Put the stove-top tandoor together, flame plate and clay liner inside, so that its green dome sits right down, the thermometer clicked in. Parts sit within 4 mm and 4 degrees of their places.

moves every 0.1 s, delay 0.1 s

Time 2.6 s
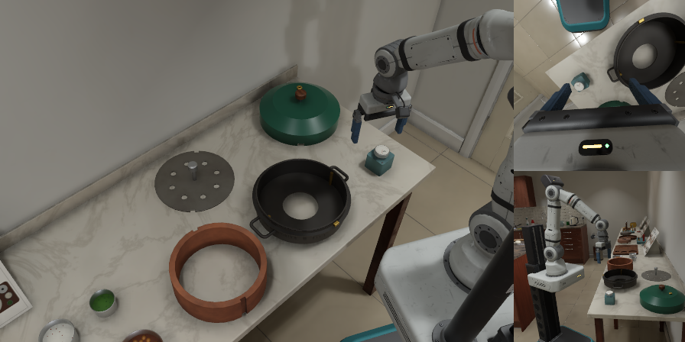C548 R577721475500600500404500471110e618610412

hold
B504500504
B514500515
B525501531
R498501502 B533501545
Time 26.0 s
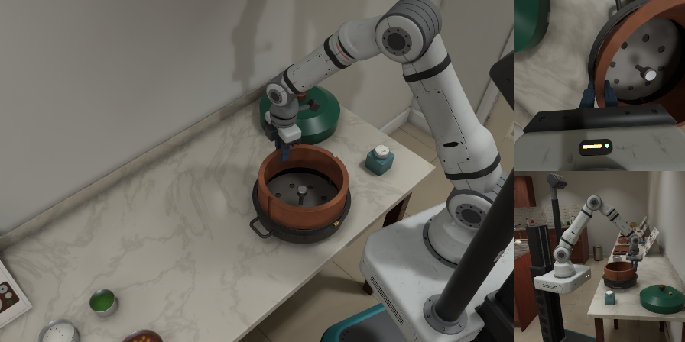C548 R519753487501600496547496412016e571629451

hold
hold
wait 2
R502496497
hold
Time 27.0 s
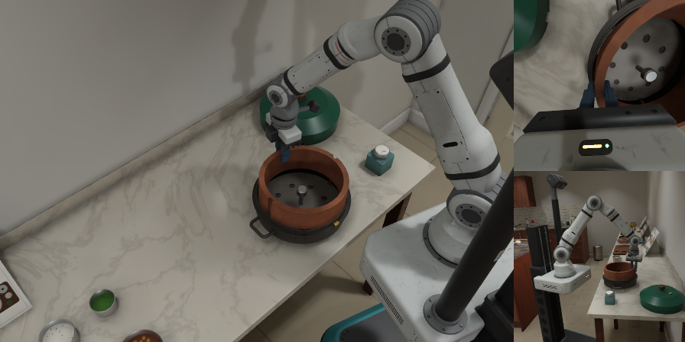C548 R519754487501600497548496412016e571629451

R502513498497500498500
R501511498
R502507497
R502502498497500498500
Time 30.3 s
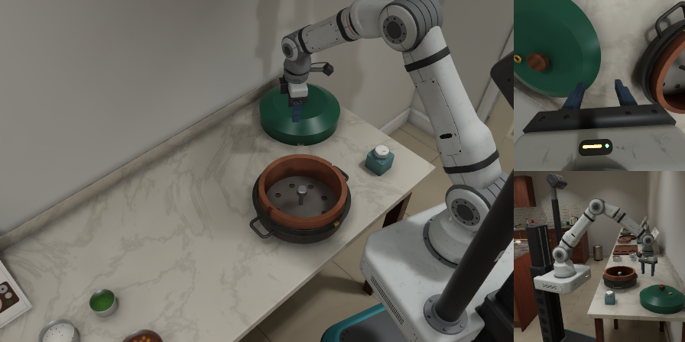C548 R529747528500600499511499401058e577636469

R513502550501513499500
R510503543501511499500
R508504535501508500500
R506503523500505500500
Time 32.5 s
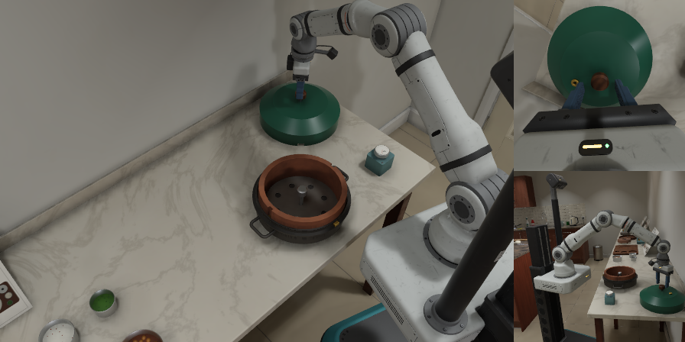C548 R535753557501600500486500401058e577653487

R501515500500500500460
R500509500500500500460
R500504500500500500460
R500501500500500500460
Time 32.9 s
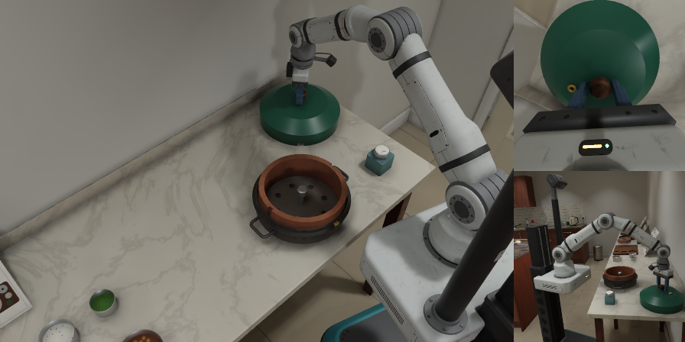C548 R535759558501600500486500401042e576656489

R500500500500500500463
hold
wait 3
R500493500
R500486500
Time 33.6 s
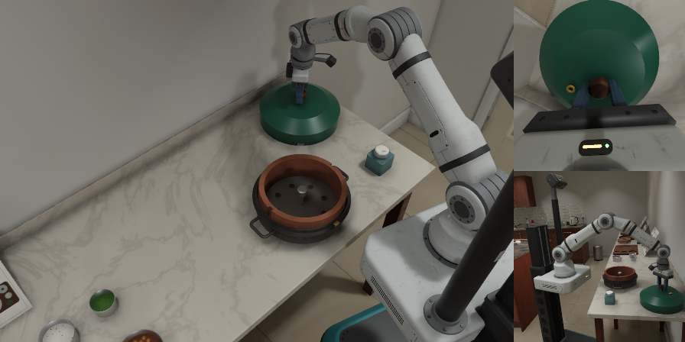C548 R535759557501600500486500401035e576656489

R500472500500499501500
R501459499501497501500
R500450495501493500500
R499448487500491500500
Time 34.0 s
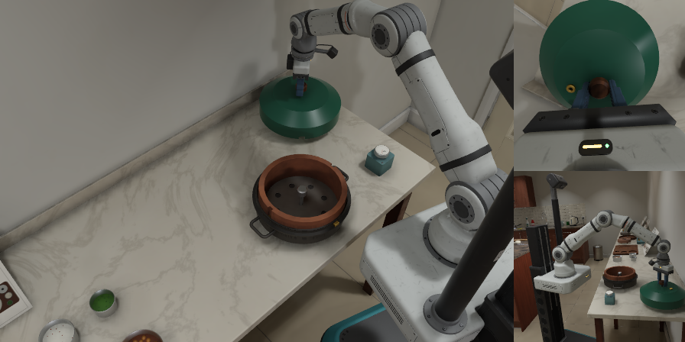C548 R535750557500600500488500401035e578651486

R498454474500490500500
R499464461500490500500
R498477451500489500500
R497488447500490500500
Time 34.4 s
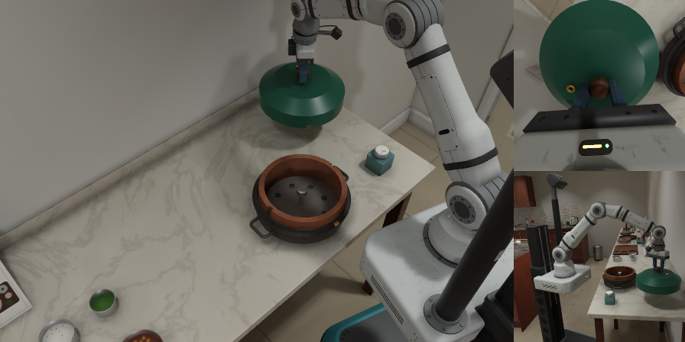C548 R535731547501600500503500400035e581638475

R498495445500490500500
R498497445499490500500
R498497445499490499500
R498498445500490499500
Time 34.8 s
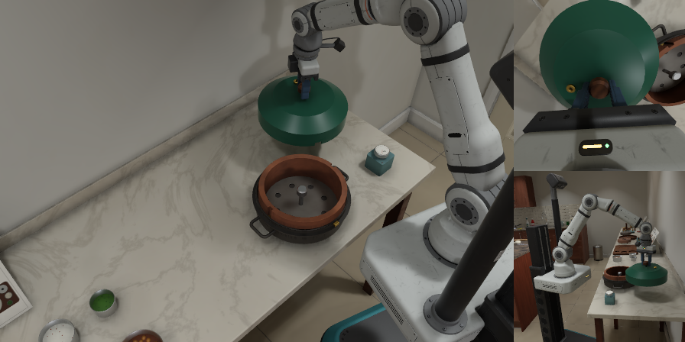C548 R534729524500600500519500402035e584626460

R497498445500489500500
R498497445499489500500
R498498445499490500500
R498498445500490500500
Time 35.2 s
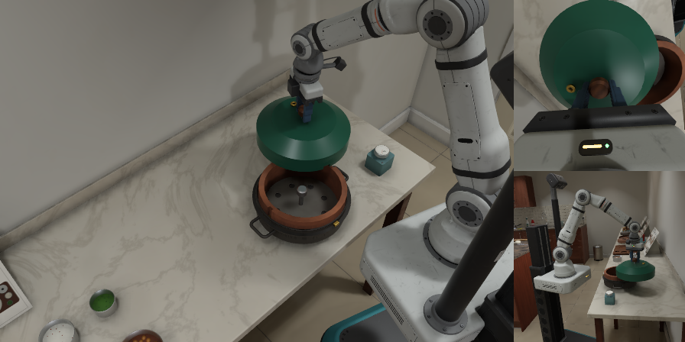C548 R533729500501600500535500406035e588619447

R498498445500490500500
R498499447499490500500
R497500454499492500500
R498501462500494500500
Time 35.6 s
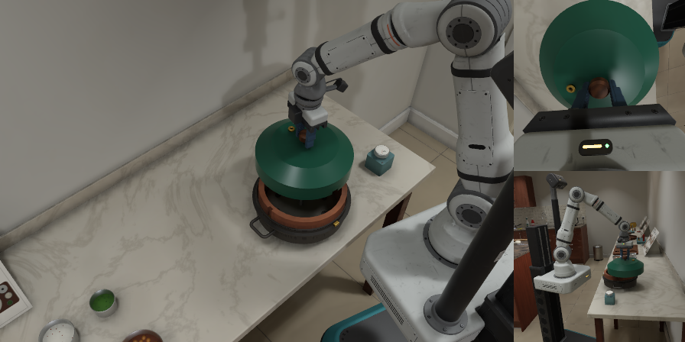C548 R532729476500600500549500413035e592614435

R498501474500497500500
R499501484
R499501493
R500500497
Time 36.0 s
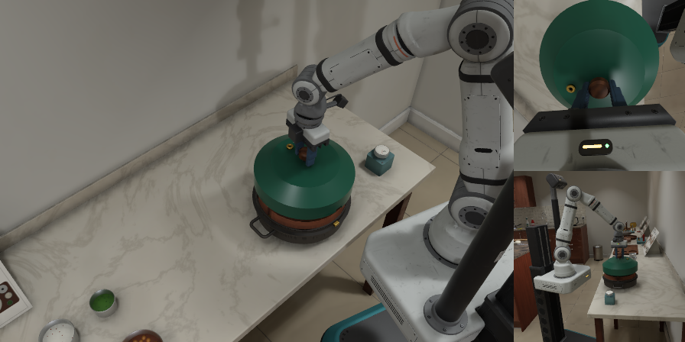C548 R532731464500600500554500416035e594613430

R500499499500499500500
hold
hold
R500498500
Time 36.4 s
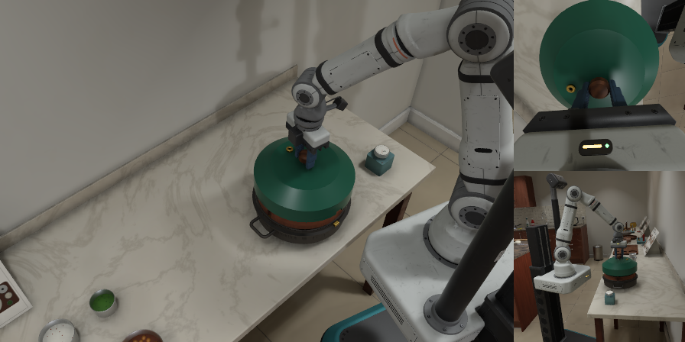C548 R532731463500600500554500416035e594613430

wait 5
R500499499
R500500499500501500500
R500502499
R500503499
R500503499
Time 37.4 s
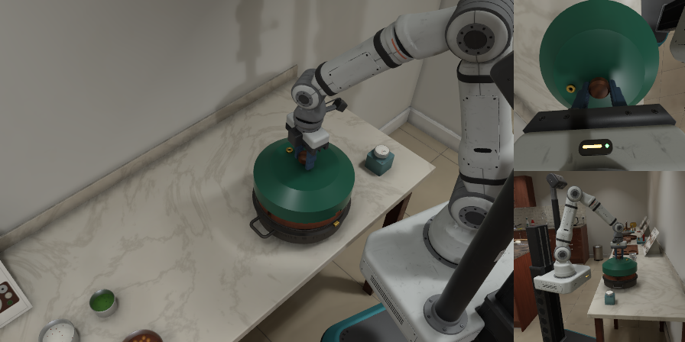C548 R531732463500600500554500416035e593613430

R501503499
R501503500
R501503500
R500503500
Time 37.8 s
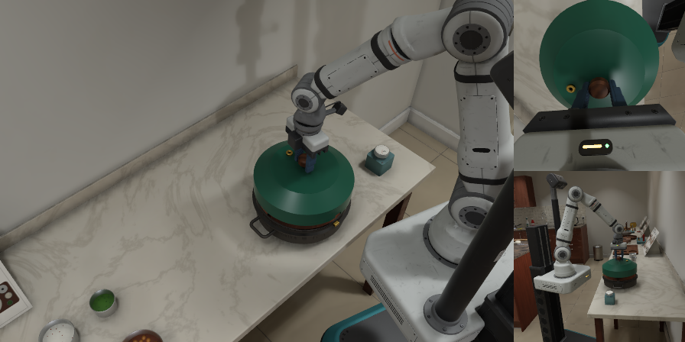C548 R531735463500600500554500416035e592614431

R500504500
R500504500
R501503500
R501502500
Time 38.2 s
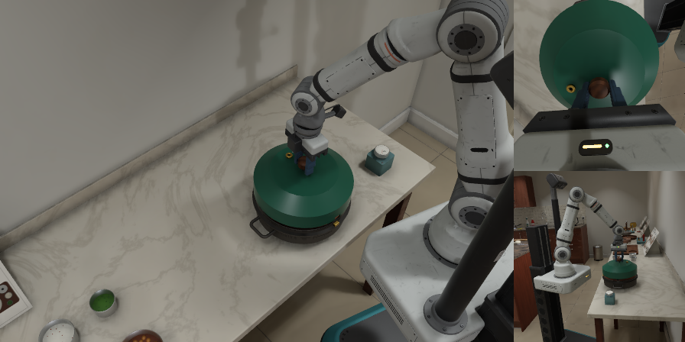C548 R531737463500600500554500416035e590614432

R500503499
R500503499
R500503500
R500503500
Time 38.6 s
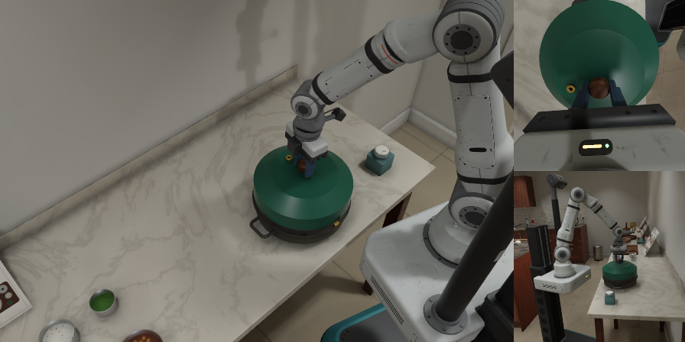C548 R531739462500600500554500416035e589615432

R500504500
R500503500
R501503500
R501503500
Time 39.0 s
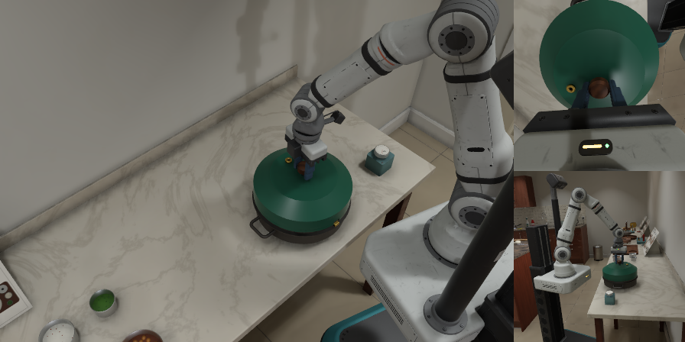C548 R531742463500600500554500416035e587616433

R501503500
R500503500
R500502499
R500500499
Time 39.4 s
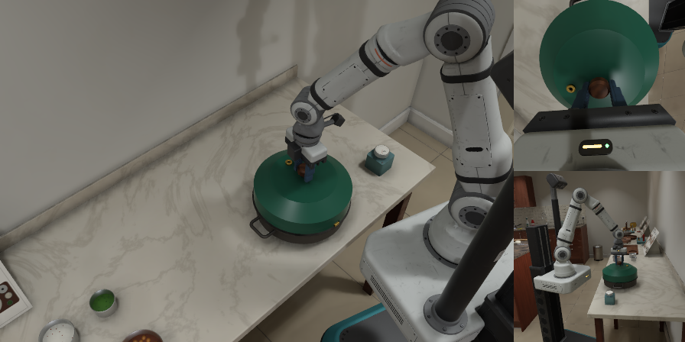C548 R531744463500600500554500416035e586616434

hold
hold
R500500500500500500514
hold
hold
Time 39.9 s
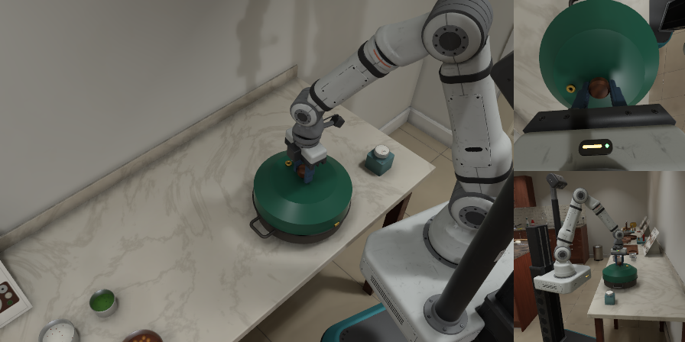C548 R531744463501600500554500416035e585616434

hold
R501500500
hold
hold
hold
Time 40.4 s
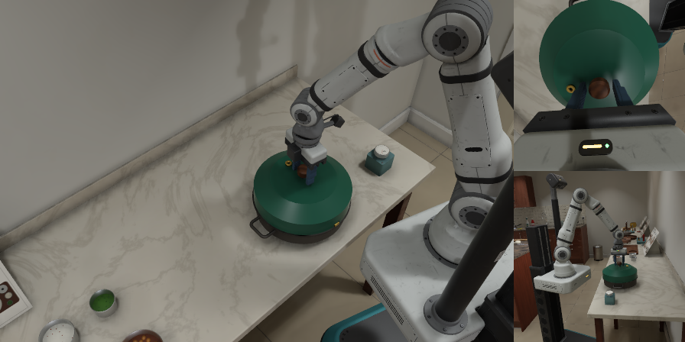C548 R531744463501600500554500416049e585616434

R500491500
R501481500500500500513
R504471502500502500500
R510466507500504500500
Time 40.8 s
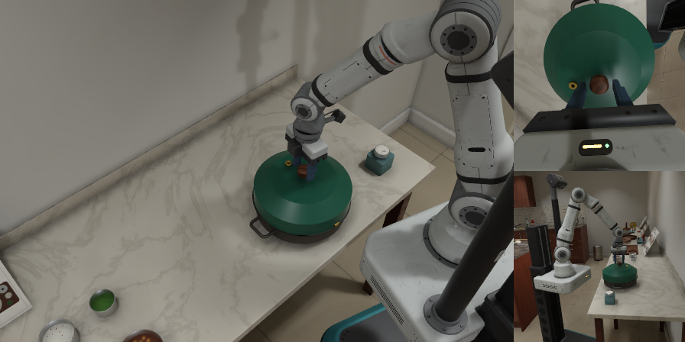C548 R532739463501600500553500415054e588615433

R524473516500508500500
R537485524500511500500
R544495529500513500500
R546499529500514500500
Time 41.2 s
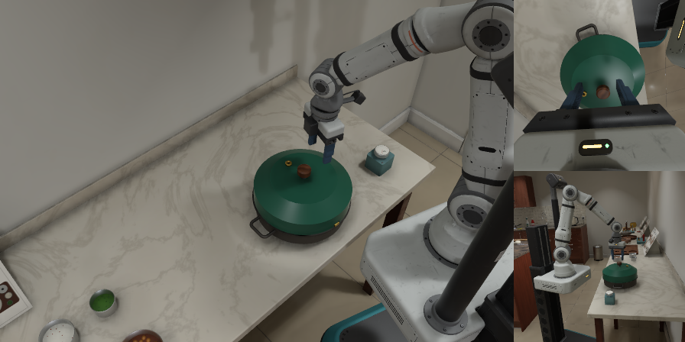C548 R544729470500600500542500409062e600611430

R546500529500514500500
R546500530501514500500
R546502530501513499500
R545505529500513499500
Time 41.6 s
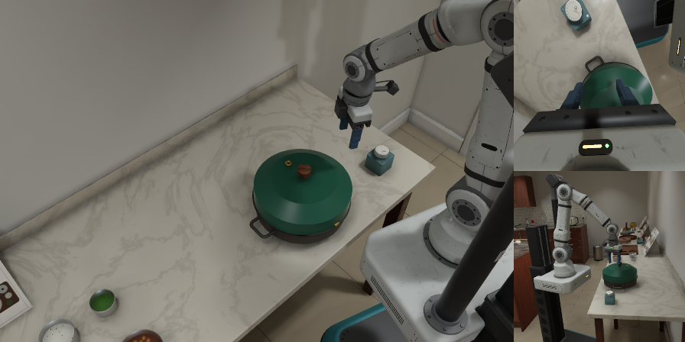C548 R563729483499600500522500402062e608610430

R545510529500514499500
R544516528501514499500
R540524526501513499500
R535532523500513499500
